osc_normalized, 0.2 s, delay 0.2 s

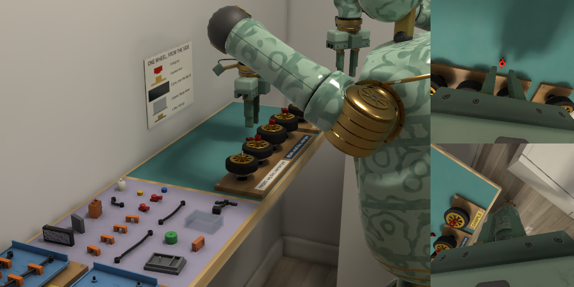R 402 -349 130, 0 0 -100, -56 -83 0, 29. L 512 -33 59, -1 -1 -100, 17 -98 1, 23. Camera -271 1196 558, 55 -75 -36, -81 -59 -1

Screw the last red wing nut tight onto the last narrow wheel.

[0.000, 0.000, 0.000, 0.000, 0.000, 0.000, 0.48, 0.006, 0.001, -0.136, 0.000, 0.000, 0.000, 0.58]
